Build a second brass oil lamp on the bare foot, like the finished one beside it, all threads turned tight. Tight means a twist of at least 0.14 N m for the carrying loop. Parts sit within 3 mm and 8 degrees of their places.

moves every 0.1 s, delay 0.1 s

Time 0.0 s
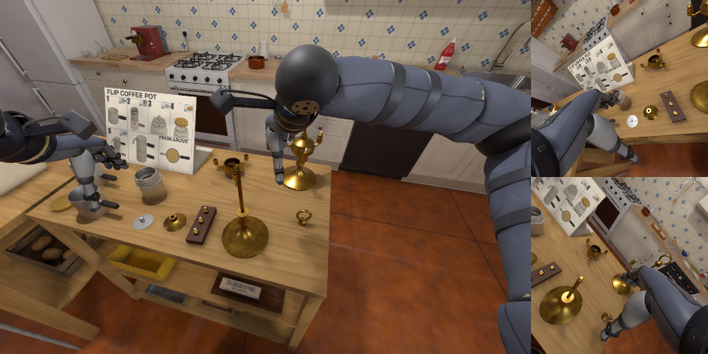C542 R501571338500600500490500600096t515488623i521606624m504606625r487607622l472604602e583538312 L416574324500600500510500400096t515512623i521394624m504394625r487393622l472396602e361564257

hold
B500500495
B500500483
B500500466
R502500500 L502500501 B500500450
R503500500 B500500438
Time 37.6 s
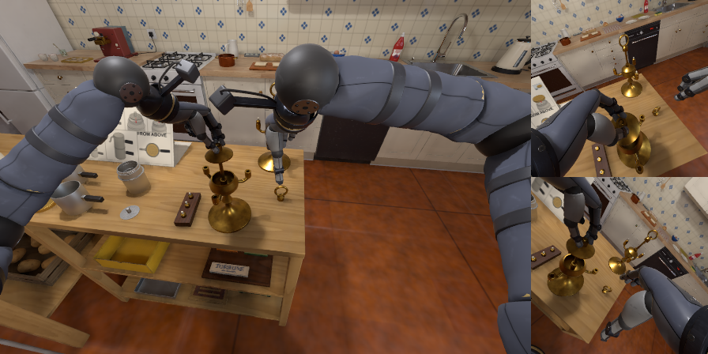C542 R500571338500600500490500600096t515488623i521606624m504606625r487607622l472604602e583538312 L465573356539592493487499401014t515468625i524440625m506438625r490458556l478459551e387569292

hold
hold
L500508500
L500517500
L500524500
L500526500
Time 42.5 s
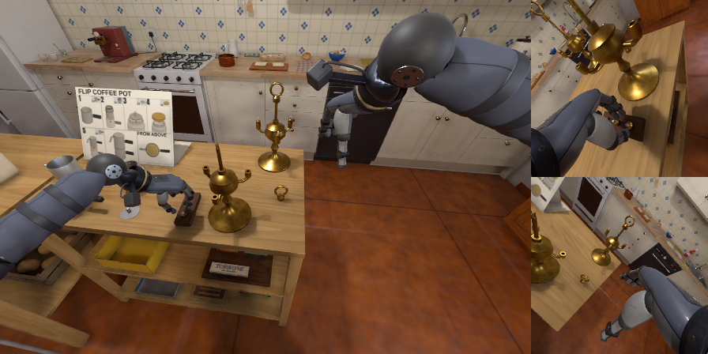C542 R531564342500600500490500600096t515488623i521606624m504606625r487607622l472604602e607542296 L429627351500600500421500439025t515473624i524433625m506433625r490460566l478461560e372586269

L500513500t500498500i500502500m500502500
L500511499t500497500
L500509499t500498500
L500505500t500497500i500502500m500502500
Lt500502500i500499500m500499500
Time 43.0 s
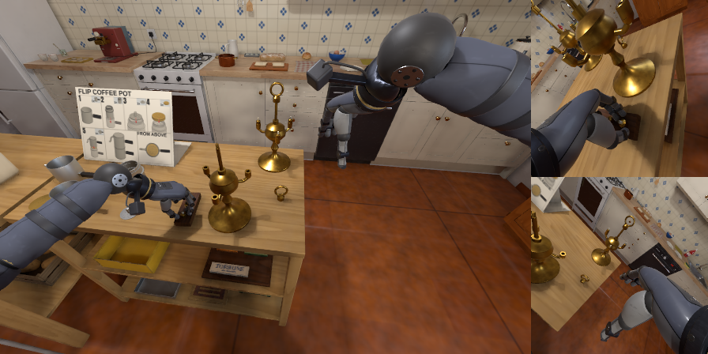C542 R531564342500600500490500600096t515488623i521606624m504606625r487607622l472604602e608542296 L429633351500600500420500440021t515471624i524435625m506435625r490460566l478461560e373588268

Lt500496499i499502499m500502499r500500499l501500499
Lt500498500i500504500m500504500r500500501l501500500
Lt500497501i500503501r500500501
Li500503501m500504501
Lt500497500i500505500m500504500
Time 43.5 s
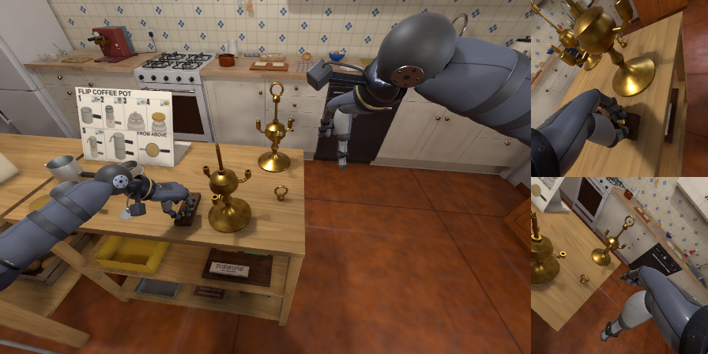C542 R531564342500600500490500600096t515488623i521606624m504606625r487607622l472604602e608542296 L429633351500600500420500440014t515468624i524438626m506439625r490460567l479461560e373588268

L500500500t500495500i500506500m500505500r500500499
Lt500499500i500506500m501500500
Lt500496499i499502499m500501499
Lt501490497i499504498m500504498r500500498l500500498
Lt501486495i499505497m499506497r500500497l500500497
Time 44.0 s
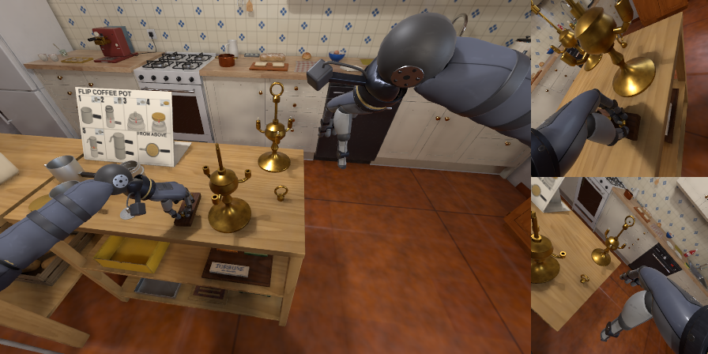C542 R531564342500600500490500600096t515488623i521606624m504606625r487607622l472604602e608542296 L429633351500600500420500440010t515467625i524442626m506441625r490460565l479461559e373588268

Lt501489497i499505498m500505498r500500497
Li499506498m500506498r500500497l501500497
Lt501490497r500500497
Lt501489497r500500497l501499498
Lr500500497l500500498
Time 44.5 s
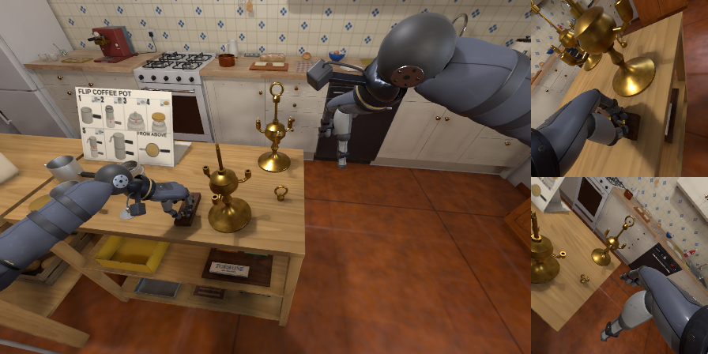C542 R531564342500600500490500600096t515488623i521606624m504606625r487607622l472604602e608542296 L429633351500600500420500440009t515466624i524443625m507442625r490460561l479461555e373588268

Lt501488496l500500498
L500499500m499506497r500499497l500500498
L500492500i498506498l500499498
L500483500500499500500t501488496i498507498
L501472501500496500500t502487496r500499499l500499499
L503464502500493500500m500506497l500499499
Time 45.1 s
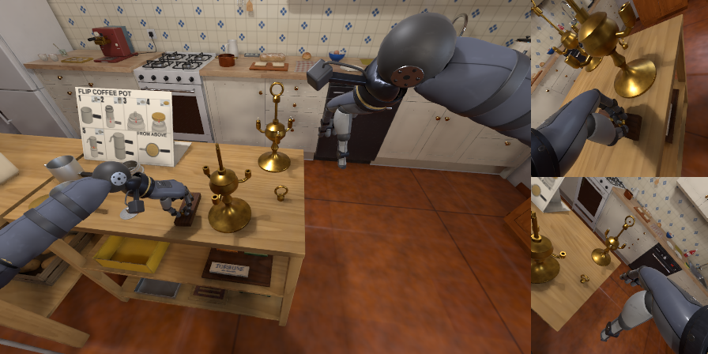C542 R531564342500600500490500600096t515488623i521606624m504606625r487607622l472604602e608542296 L429629351500600500421500439008t515466624i524443626m506442625r490459557l479460552e372586268

L506457505500491500500m500507497r499499499
L509452508500490500500
L513451512500489500500
L516453515500489500500e510481523
L520456518500489500500e514480526
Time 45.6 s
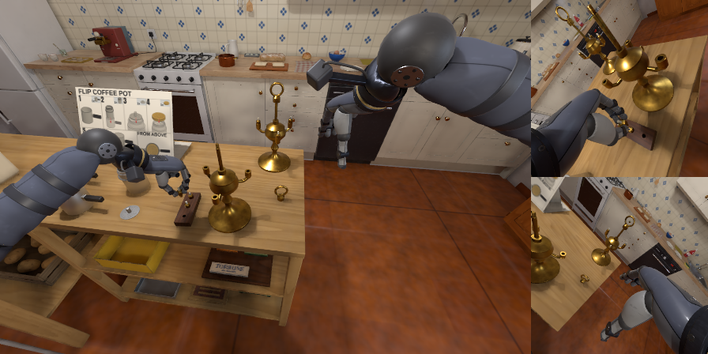C542 R531564342500600500490500600096t515488623i521606624m504606625r487607622l472604602e608542296 L434605355500600500433500426008t516466624i524443626m506442625r490458556l478459551e375578277

L524459520501489500500
L528464522501488500500
L532469524500488500500
L537476525500489500500
L541482525501489500500t501486496i499508497r500499500l500499500
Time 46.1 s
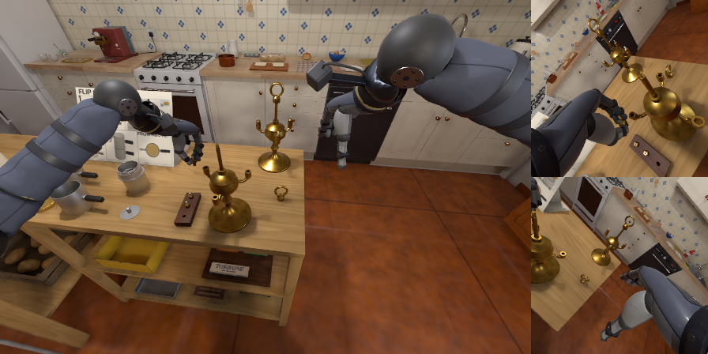C542 R531565342500600500490500600096t515488623i521606624m504606625r487607622l472604602e608542296 L449586367500600501450501413008t516466624i524443626m506442625r490458556l478459551e389569293

L545489520501488500500
L548495512501487500500i498508497
L548501498502487500500t501485495
L545506485502487500500e524500511
L535513476501488500500e515503506
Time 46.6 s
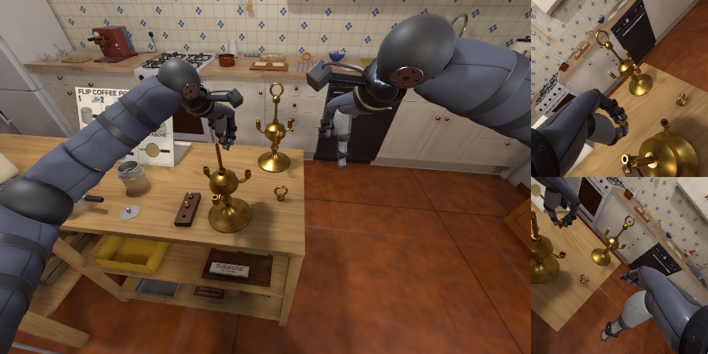C542 R531565342500600500490500600096t515488623i521606624m504606625r487607622l472604602e607542296 L470582373500600502469502405008t515466624i524443626m506442625r490457556l478458551e404566303

L525517474501489500500
L513519482501492499500
L505517491500495499500
L501510497
hold
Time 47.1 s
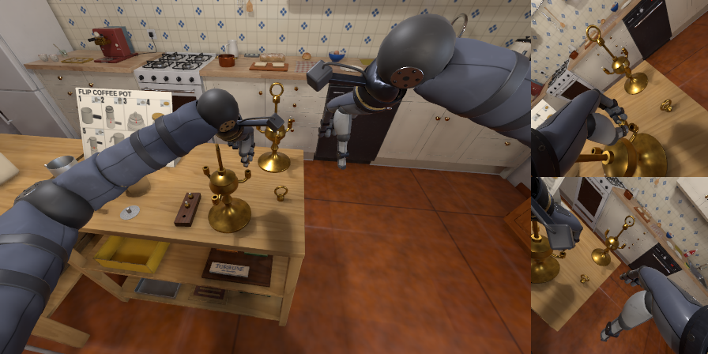C542 R531565342500600500490500600096t515488623i521606624m504606625r487607622l472604602e608542296 L482591363500600504486504401008t515466624i524443626m506442625r490457556l478458551e409570304

hold
hold
hold
Lt501483494i498509497m500508497
L500502500501500500500t502478492i498511496m500510496
L500504500501500499500t502478491m500511495
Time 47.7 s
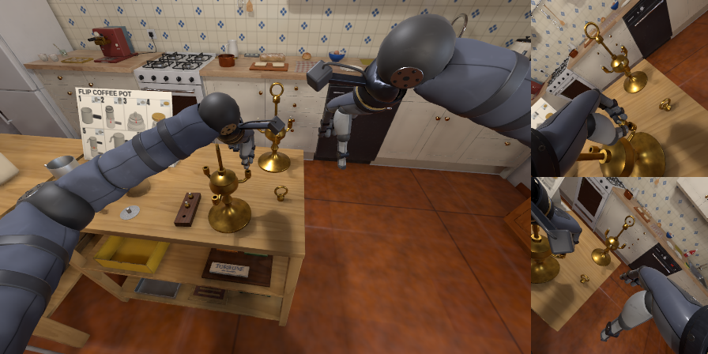C542 R531565342500600500490500600096t515488623i521606624m504606625r487607622l472604602e608542296 L482591363500600503486503401008t515466624i524443626m506442625r490457556l478458551e409570304

L500505500501500499500t502478491i498512495
L500504500
L500505500
L500506500i497511496
L500505500
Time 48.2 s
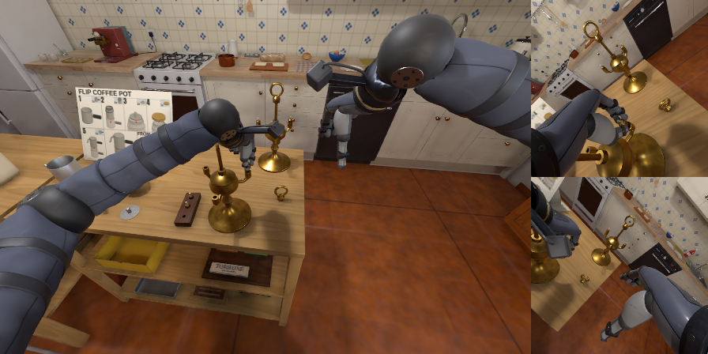C542 R531565342500600500490500600096t515488623i521606624m504606625r487607622l472604602e608542296 L482594363501600505486505401007t515465624i525444625m507442625r490457556l478458551e408572303

L500505500
L500505500
L500505500
hold
hold
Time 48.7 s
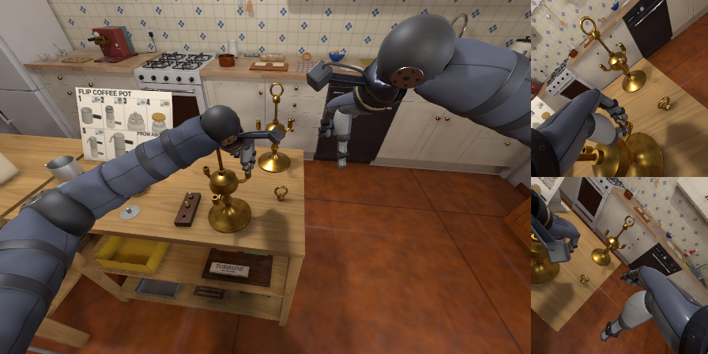C542 R531565342500600500490500600096t515488623i521606624m504606625r487607622l472604602e608542296 L482597363501600505486505401007t515465624i525444626m507442626r490457556l478458551e408573303

hold
Lt501489497i498506498m499506498
Lt500501500i500501500m500501500
Lt500501500i500499500m500499500
Lt500502500i500497500m500497500
Lt500503500i500496500m500496500
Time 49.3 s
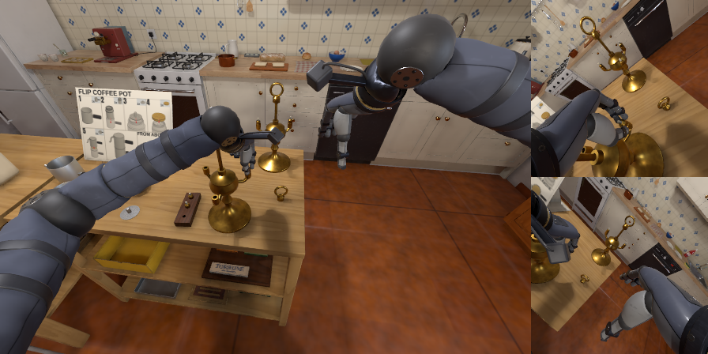C542 R531565342500600500490500600096t515488623i521606624m504606625r487607622l472604602e608542296 L482597363501600505486505401012t515468624i525442626m507440626r490457556l478458551e408573303

Lt500507500i500491500m500492500r500501502l500501501
Lt500505500i499492500m500494500r500501504l501502505
Lt500502500i499495500l500501503
Lm500500499r500501506l501502505
Lr500501505l501501504
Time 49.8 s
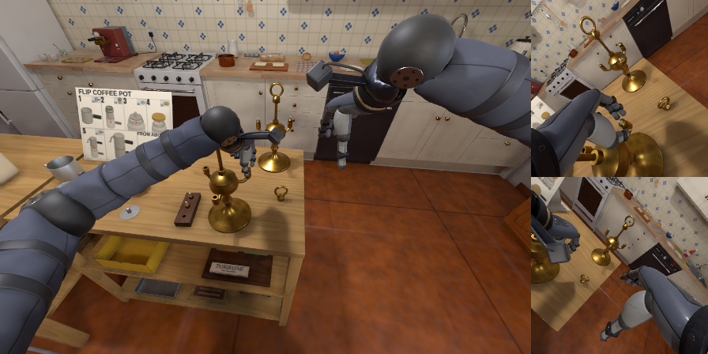C542 R531565342500600500490500600096t515488623i521606624m504606625r487607622l472604602e608542296 L482597363501600505486505401025t515473624i524433626m507433626r490459560l478460554e408573303

L500499499r500501505
Lr500500502l500500502
L500495500r500500501
L499490500l500500501
L499482501500501500500t500501500m500499500
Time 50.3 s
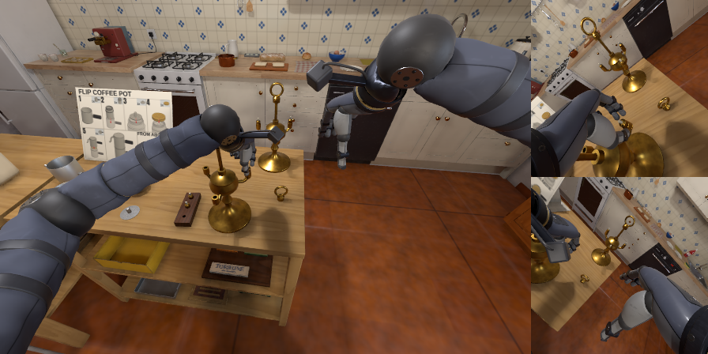C542 R531565342500600500490500600096t515488623i521606624m504606625r487607622l472604602e608542296 L482595363501600505486505401024t515473624i524433626m507434625r490460566l478461559e408572303

L497476504500504500500
L490477513499509500500
L478484525499513500500
L467494530499515500500
L459502529500515500500
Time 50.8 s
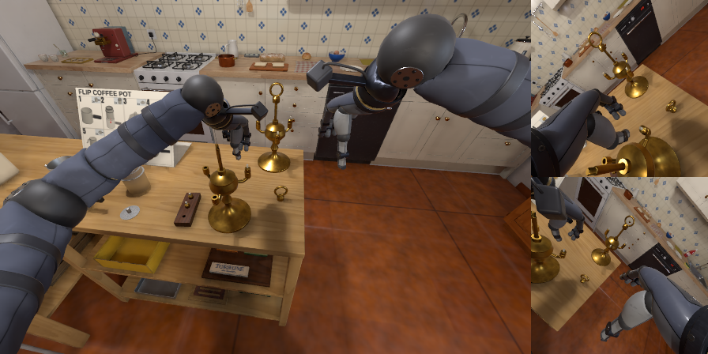C542 R531565342500600500490500600096t515488623i521606624m504606625r487607622l472604602e607542296 L476586371502600503472503404026t515474624i524433626m507433625r490460566l478461559e406568304

L454508522500515500500e478503489
L452512513500515500500e475505486
L451515505500515501500e475509484
L452519498500516501500e475511482
L455524492500516500500e475513480
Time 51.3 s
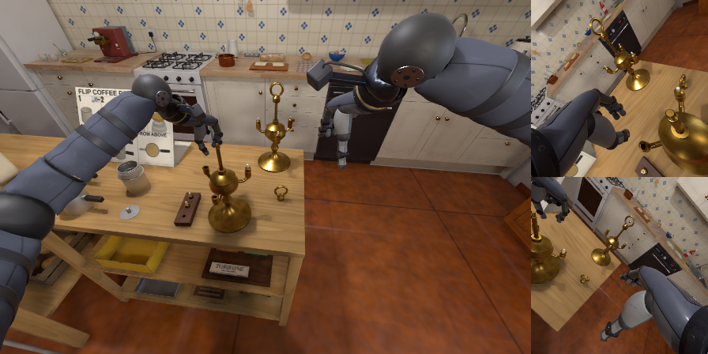C542 R531564342500600500490500600096t515488623i521606624m504606625r487607622l472604602e608542296 L449592378501600502444502417026t515474624i524433626m507433625r490460566l478461559e393571296

L458528487500516500500
L464532482499516501500
L470535478499517501500
L479537475499518501500
L487538475500519501500
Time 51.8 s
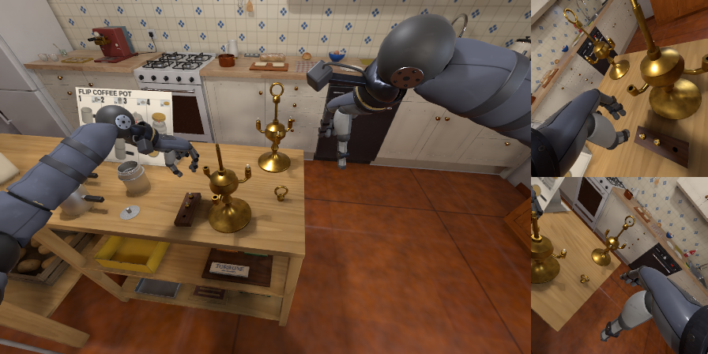C542 R531565342500600500490500600096t515488623i521606624m504606625r487607622l472604602e608542296 L431610368501600501421501438026t515474624i524433626m507433625r490460566l478461559e382580284

L494536479500518501500
L498532484499515501500
L500525490499512500500
L501517495500509500500
L501509499500505500500
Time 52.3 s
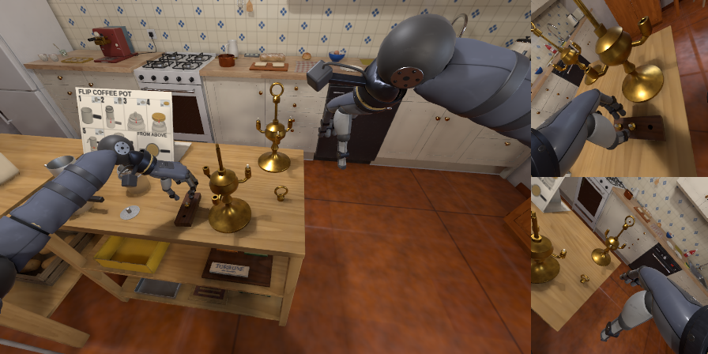C542 R531565342500600500490500600096t515488623i521606624m504606625r487607622l472604602e608542296 L430625361500600501408500460026t515474624i524433626m507433625r490460566l478461559e381586280

L500503500
hold
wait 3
L500506500
L500513499500500501500
L500516499
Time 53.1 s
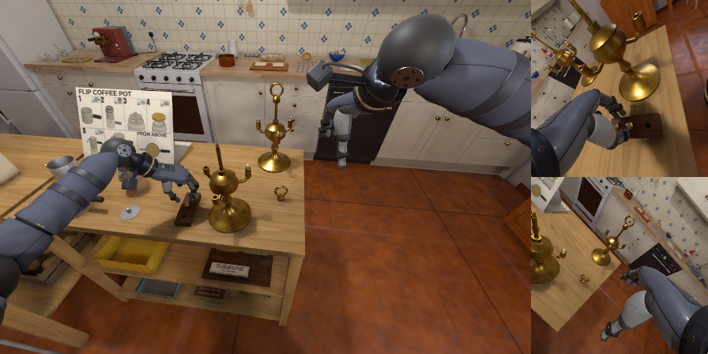C542 R531565342500600500490500600096t515488623i521606624m504606625r487607622l472604602e608542296 L430627361500600500408500462026t515474624i524433626m507433625r490460566l478461559e382588280

L500514500t500498500i499502499m500502500
L500511500t500495499i499504499
L500509500t500498500i500502500
Lt500496499i500502500
Lt500501500i500499500
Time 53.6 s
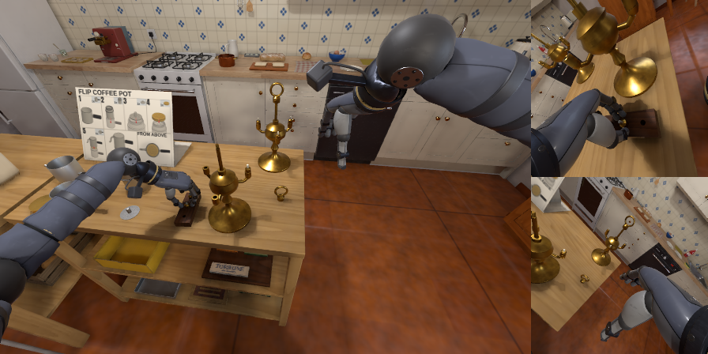C542 R531565342500600500490500600096t515488623i521606624m504606625r487607622l472604602e608542296 L430633361499600500408500462020t515470624i523436625m507435625r490460566l478461559e383590280

hold
Lt500498500i500504500m500504500
Li500504500
Lt500497500i500504500m500505500
Lt500497500i500505500m500505500
Lm500505500
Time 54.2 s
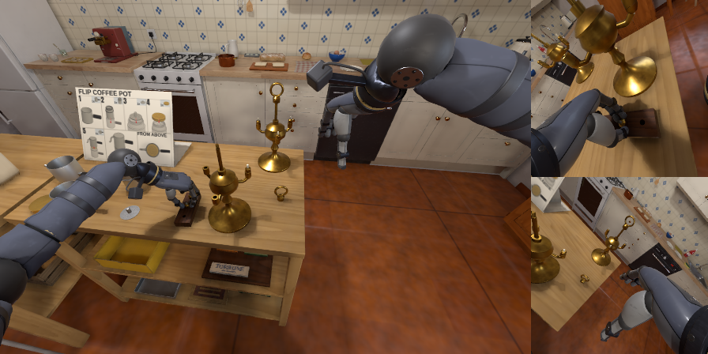C542 R531565342500600500490500600096t515488623i521606624m504606625r487607622l472604602e608542296 L430634361499600500408500462013t515468624i524440625m507440625r490460566l478461559e383590280

Lt500502500m500502500
Lt500496499i500501499m499501499
Lt501489497i499503498m499503498r500500497l501500498
Lt502485495i499505498m499505497
Lt501487496r500500497l501499497
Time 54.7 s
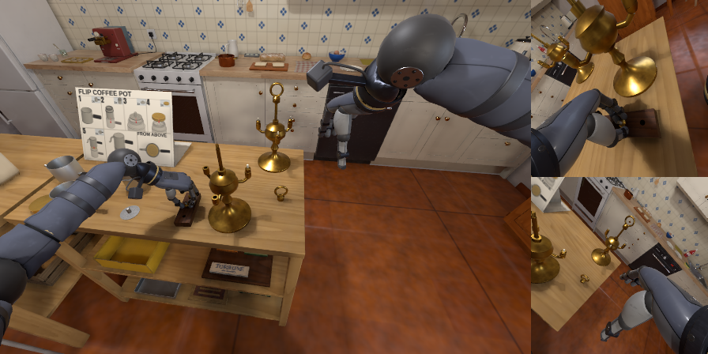C542 R531565342500600500490500600096t515488623i521606624m504606625r487607622l472604602e608542296 L430634361499600500408500462010t515466624i524442625m506442625r490460564l479461558e383590280

Li499507498m500506498r500500497
Ll501500498
Lr500500497l500500498
Ll500500498
Lr500499497l500500498
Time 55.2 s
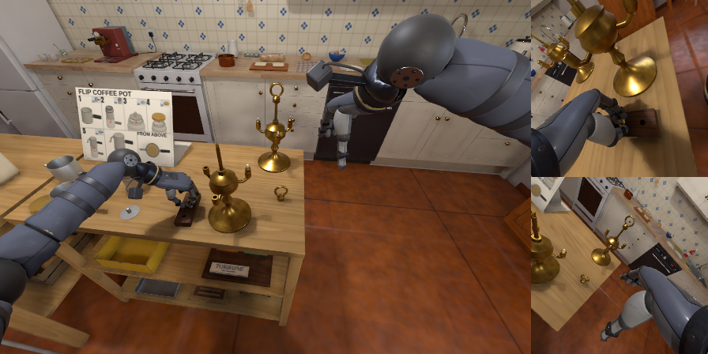C542 R531565342500600500490500600096t515488623i521606624m504606625r487607622l472604602e608542296 L430634361499600500408500462009t515466623i524442625m506442625r490460560l479460554e383590280

L500496500
L500488500r500499498l500499498e497493501
L502477498500499500500e494489500
L504468494500497499500e491488498
L508462488500495499500m500506497r500499499l500499499e488487494
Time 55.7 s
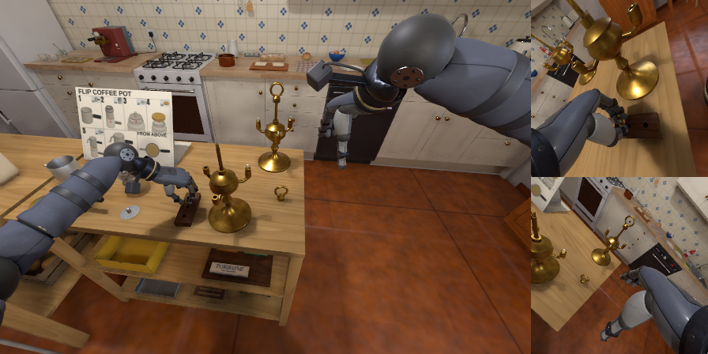C542 R531565342500600500490500600096t515488623i521606624m504606625r487607622l472604602e608542296 L430625360500600500408500460009t515466623i524442625m506442625r490459557l478459552e380586280

L513458481500494499500
L517457477500494499500
L521458475500494499500
L526461476500494500500
L531463477500494499500
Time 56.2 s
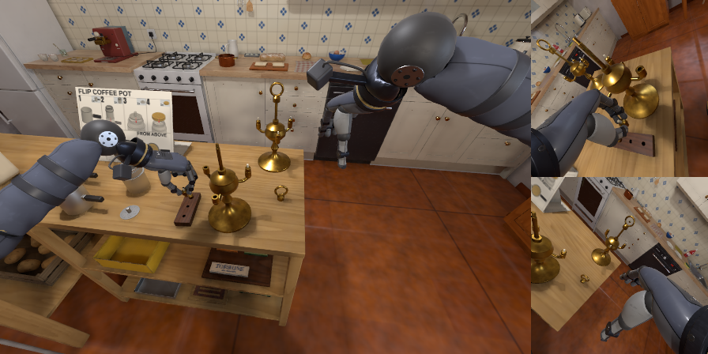C542 R531564342500600500490500600096t515488623i521606624m504606625r487607622l472604602e608542296 L440603348501600501413501450009t515466624i524442625m506442625r490458556l478458551e375579277

L535466479500494499500
L538469481500494499500
L537475485500495499500
L533483488500496499500
L525494491500496499500
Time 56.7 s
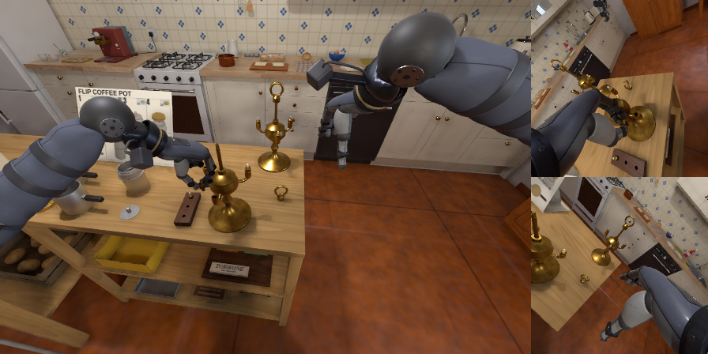C542 R531564342500600500490500600096t515488623i521606624m504606625r487607622l472604602e607542296 L459588339502600502419503442009t515466624i524442625m506442625r490458556l478458551e379574283

L514506495
L504510498
L501506499
L500502500500499500500
hold
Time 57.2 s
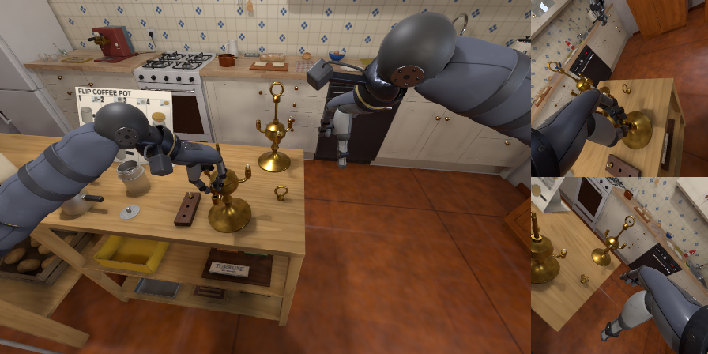C542 R531564342500600500490500600096t515488623i521606624m504606625r487607622l472604602e608542296 L463591338502600502421503439009t515466624i524442625m506442625r490458556l478458551e381576284

L500500500500500500500
hold
hold
L500501500t502482494i497510496m499508496r499499500
L500503500499500500500t502481493i497511496m499509496
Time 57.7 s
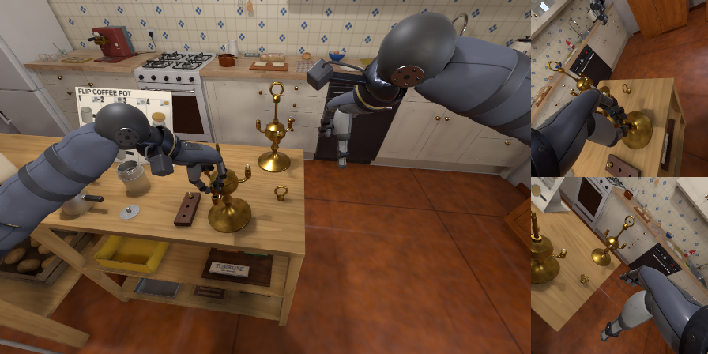C542 R531564342500600500490500600096t515488623i521606624m504606625r487607622l472604602e608542296 L463591338502600502421503439008t515465623i524442625m506442625r490458556l478458551e380576284

L500505500498500500500t502480493i497512496m500510496
L500505500r500500499
L500505500i498512495
L500505500
L500505499m499510495
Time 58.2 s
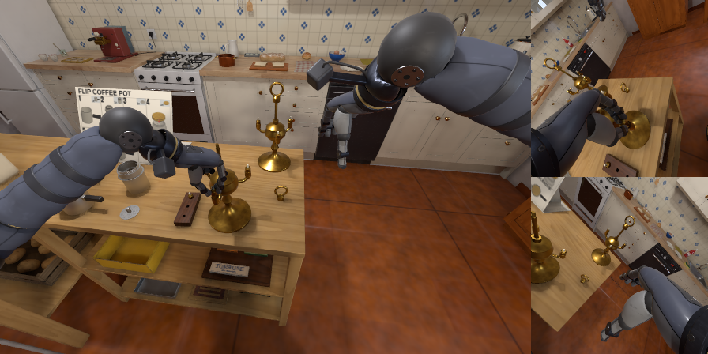C542 R531564342500600500490500600096t515488623i521606624m504606625r487607622l472604602e608542296 L463594338502600500421502439008t515466624i523443625m507442625r490457556l478458551e381577284

L500505499
L500505499
L500505500
L500504500
hold
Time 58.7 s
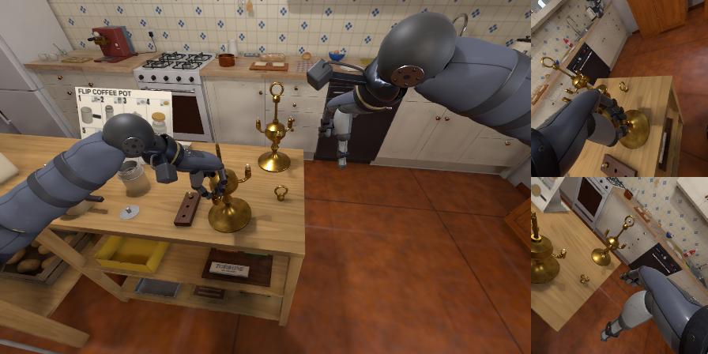C542 R531564342500600500490500600096t515488623i521606624m504606625r487607622l472604602e608542296 L463596338502600500421502439008t515466624i523443625m507442625r490457556l478458551e380578283

hold
hold
Lt501489497i499506498m499505498
Lt501500500i500501500m500501500
Lt500501500i500498500m500498500
Lt500502500i500497500m501497500
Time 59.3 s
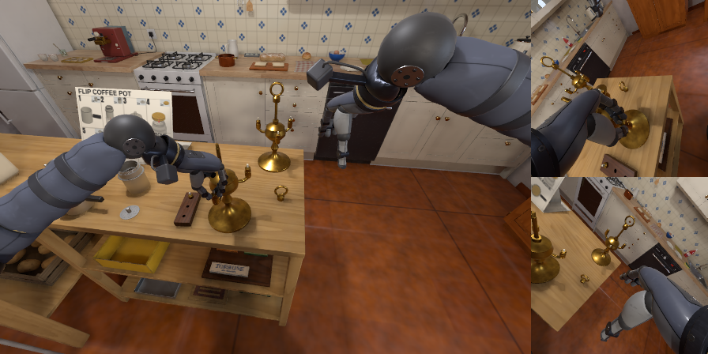C542 R531564342500600500490500600096t515488623i521606624m504606625r487607622l472604602e608542296 L463596338502600500421502439009t515467624i523442625m506442625r490457556l478458551e380578283

Lt500503500i500496500m500496500
Lt500506500i500494500m500493500r500501502l500501501
Lt500504500r500503503l501503503
Lr500502506l500501504
Lr500501504l500501503
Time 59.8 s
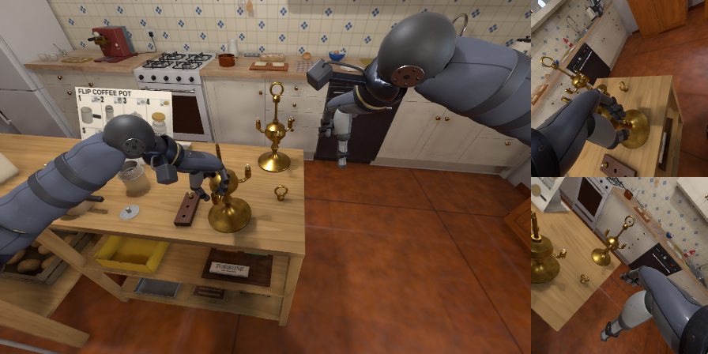C542 R531564342500600500490500600096t515488623i521606624m504606625r487607622l472604602e608542296 L463596338502600500421502439022t515473624i523435625m507435625r490459558l478460552e380578283

Ll500499504
L500499500r500500502l501501504
Lr500500502l501501504
L500495500r500500502
L500490499r500500502e501492503
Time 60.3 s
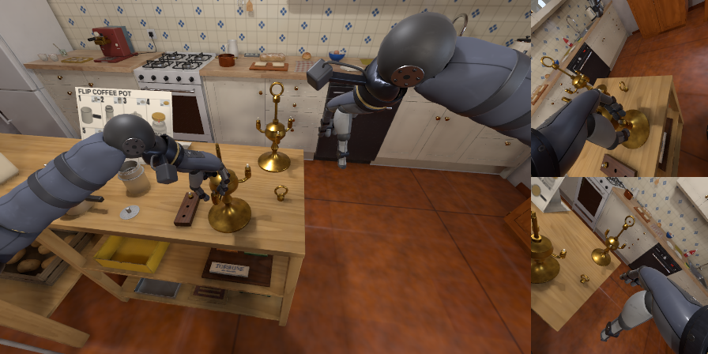C542 R531564342500600500490500600096t515488623i521606624m504606625r487607622l472604602e608542296 L463596338502600500421502439024t515473624i523434625m507434625r490460563l479461559e380578283

L499483500500498500500t500501500i500498500m500499500r500500502e499488503
L496478500500496501500r500500502
L487482502500492501500i500499500
L474494507500488500500
L464508513500485500500
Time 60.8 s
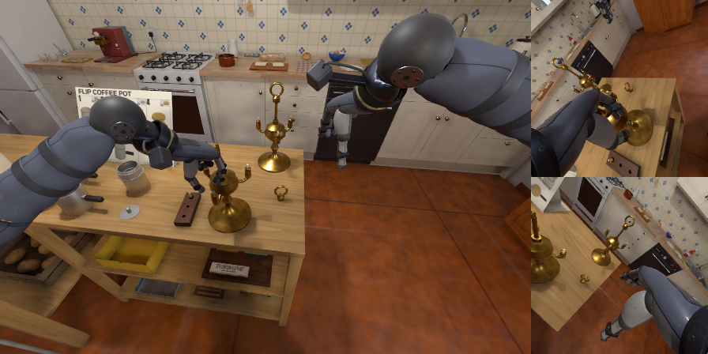C542 R531565342500600500490500600096t515488623i521606624m504606625r487607622l472604602e607542296 L460588338502600501424501435026t515474624i523433625m507433625r490460566l479461560e379573284

L460517519500484500500
L461522525500484501500
L465525528500484501500
L470527530500484500500
L474530532500483500500
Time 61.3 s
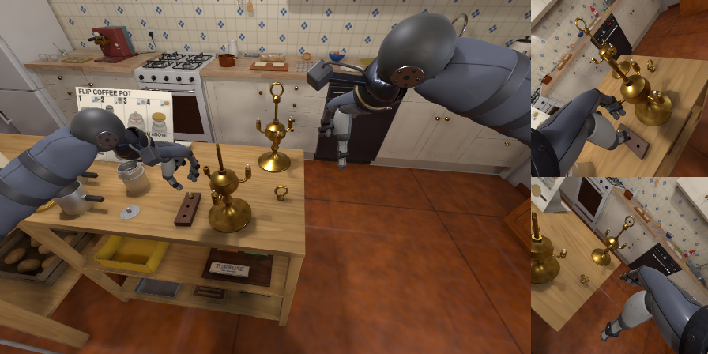C542 R531565342500600500490500600096t515488623i521606624m504606625r487607622l472604602e608542296 L439598351501600500449501414026t515474624i523433625m507433625r490460566l479461560e373576275

L479533533500484501500
L485536533500484501500
L491537530500484501500
L496538525501486501500
L498533517501489501500
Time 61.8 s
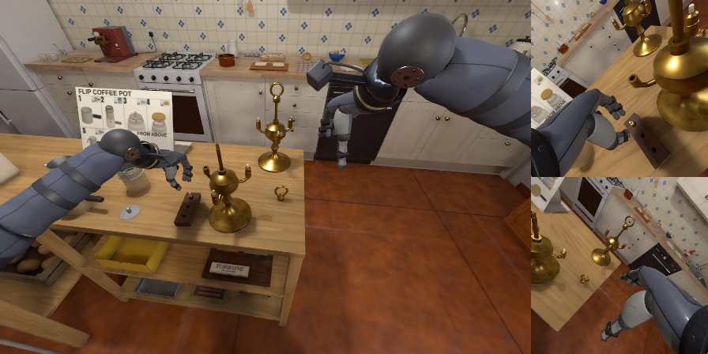C542 R531565342500600500490500600096t515488623i521606624m504606625r487607622l472604602e608542296 L431614366501600499473500404026t515474624i523433625m507433625r490460566l479461560e378582279

L500524509501491500500e507509503
L501514503501494500500e503504501
L501506500e501501501
hold
hold
